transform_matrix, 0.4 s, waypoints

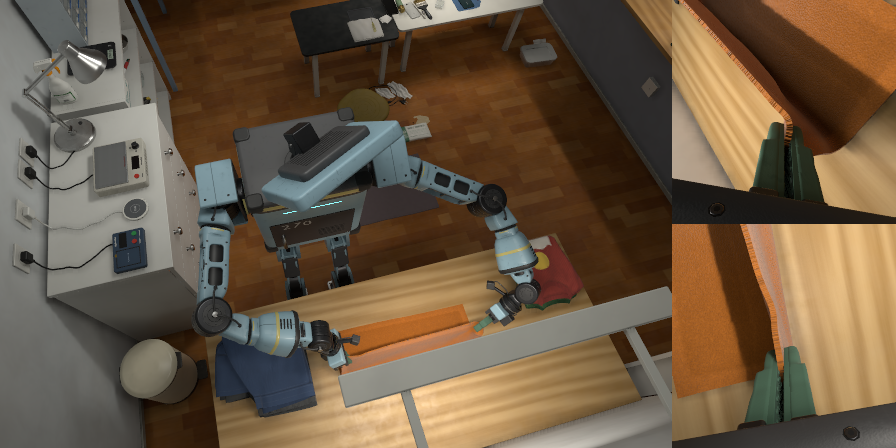R 473 17 908, 27 36 -89, 96 1 29, 3. L 474 468 902, 23 -66 -71, -20 68 -70, 3. Base. Camera 704 -69 2414, -43 10 -90, 23 97 -1
right matrix: -0.110 0.958 0.266 0.473 0.932 0.006 0.363 0.017 0.346 0.288 -0.893 0.908; gripper: 0.003
left matrix: -0.951 -0.204 0.231 0.474 -0.307 0.682 -0.664 0.468 -0.022 -0.703 -0.711 0.902; gripper: 0.003
base: 0.000 0.000 0.000

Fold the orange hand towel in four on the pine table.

right matrix: -0.140 0.919 0.368 0.455 0.935 0.001 0.354 0.015 0.325 0.394 -0.860 0.893; gripper: 0.000
left matrix: -0.930 -0.257 0.264 0.455 -0.368 0.663 -0.652 0.469 -0.008 -0.704 -0.711 0.886; gripper: 0.000
